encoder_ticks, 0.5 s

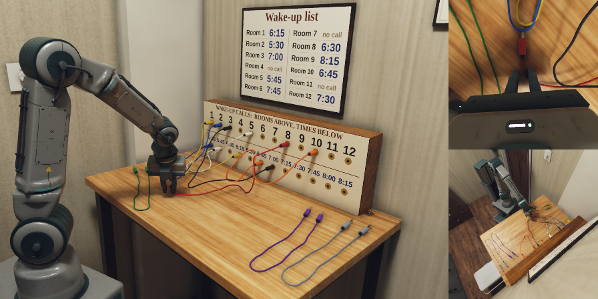R joints 47 4 34 128 20 35 -59, 465 -47 20, 31 17 -94, 50 -87 1, 20. Torso joints 305. Camera -378 -719 497, 83 47 -31, 49 -87 2
2587,2092,2440,3506,2280,2446,1379,20,305

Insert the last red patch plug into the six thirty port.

2605,2063,2442,3522,2630,2370,1127,29,305
